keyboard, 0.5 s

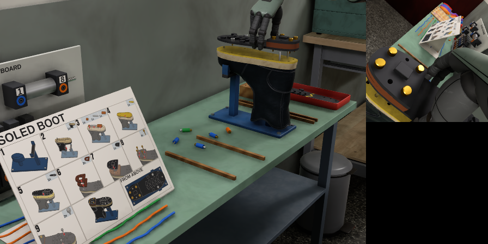R 276 367 1606, -6 100 3, -62 -1 -78, 80, tips 20 7 149, 31 106 150, 9 107 150, -14 52 67. Base. Camera 1453, 0 38 93, 100 0 0

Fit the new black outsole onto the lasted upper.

> d1 f18 x15
